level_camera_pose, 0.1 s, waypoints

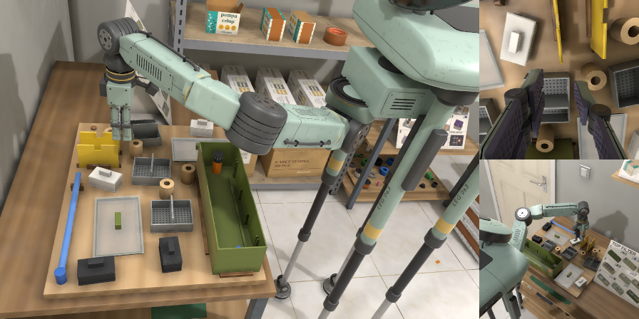R -196 621 818, 1 100 0, -7 0 100, 32. Base. Camera 779, 10 63 77, 99 -16 0
R451655454501600500493500600032 B500500500

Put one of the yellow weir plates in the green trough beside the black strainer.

R441658453500600500482500598032
